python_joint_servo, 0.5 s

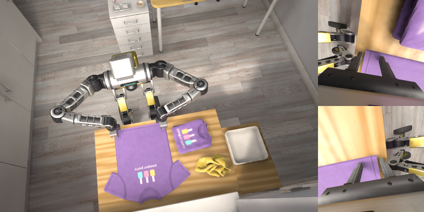R joints 111 49 -115 128 -85 75 -12, 338 -169 19, 0 0 -100, -100 4 0, 50. L joints 100 48 -103 124 -88 81 -17, 354 157 18, 0 -1 -100, 100 -4 0, 50. Torso joints 232. Base. Camera 848 79 1459, -40 5 -91, 22 97 -4
right.servo_j([1.930, 0.849, -2.003, 2.233, -1.477, 1.304, -0.209])
right.gripper.move(0.050)
left.servo_j([1.743, 0.833, -1.796, 2.164, -1.529, 1.420, -0.291])
left.gripper.move(0.050)
torso.move(0.232)
base.move(0.000, 0.000, 0.000)

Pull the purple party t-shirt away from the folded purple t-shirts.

right.servo_j([1.912, 0.846, -2.013, 2.230, -1.499, 1.292, -0.211])
right.gripper.move(0.045)
left.servo_j([1.729, 0.830, -1.804, 2.161, -1.546, 1.410, -0.290])
left.gripper.move(0.044)
